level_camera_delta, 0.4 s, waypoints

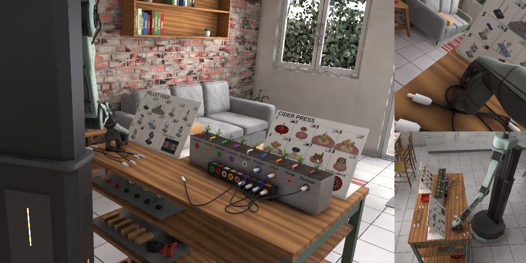R -389 619 1760, -12 99 7, 57 1 82, 12, tips 22 34 129, 23 78 130, 8 53 90, -13 49 80. Base. Camera 1468, 2 28 96, 100 -5 0

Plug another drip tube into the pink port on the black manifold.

R500505500500500500501t500500500i500500500m500500500r500500500 B500500500
